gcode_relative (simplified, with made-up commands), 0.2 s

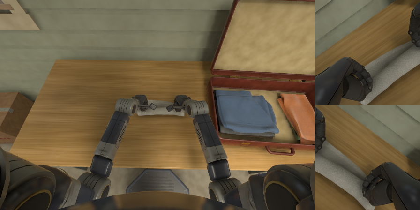R 489 -98 842, 0 14 -99, 99 11 1, 0, tips 16 44 122, 21 57 124, 4 57 124, -12 56 122, -28 58 109. L 486 78 841, -4 -14 -99, -100 9 2, 0, tips 16 -44 121, 21 -54 124, 4 -57 124, -13 -55 122, -28 -57 110. Base. Head 1 60. Camera 99 1 1561, 50 1 -87, 2 -100 0

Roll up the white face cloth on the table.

T1 G91 G1 X0.9 Y0.2 Z-1.2 A0.2 B6.2 C0.0 S0.0
T1 M100 (ring) 0.0 -1.0 0.0
T2 G91 G1 X0.2 Y-0.3 Z-1.2 A-0.1 B5.6 C0.1 S0.0
T2 M100 (thumb) -0.5 1.4 0.8
T2 M100 (middle) 1.0 1.1 0.1
T2 M100 (ring) 0.0 1.1 -0.1
T2 M100 (little) -0.1 1.4 0.0
